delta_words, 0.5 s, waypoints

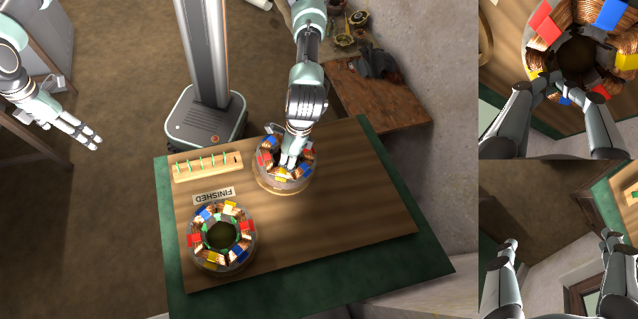R -431 536 347, 0 100 0, 94 0 -34, 126, tips 0 -75 146, 12 74 147, -12 74 147. L 144 641 312, 4 99 -12, 52 8 85, 0, tips 0 5 145, 12 -2 146, -12 -7 145. Base. Camera 756, 0 89 45, 100 0 0

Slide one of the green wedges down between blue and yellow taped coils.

R right 0i500500500m500500500 L left 2 up 12 tipaway 0 open 1t500503500i500497500m500497500 B500500500
